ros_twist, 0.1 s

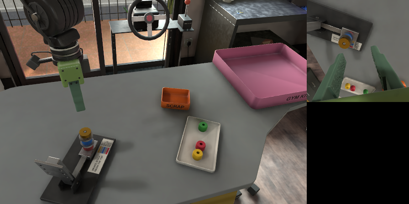R 915 -33 170, 11 -5 -99, -74 66 -11, 50. Base. Camera 1290 -365 613, -31 67 -67, 88 47 5

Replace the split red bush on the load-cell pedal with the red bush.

twist: {linear: {x: 0.049, y: -0.047, z: -0.031}, angular: {x: 0.15, y: 0.14, z: -0.66}}
gripper: {position: 0.050}
cmd_vel: {linear: {x: 0.000, y: 0.000}, angular: {z: 0.00}}
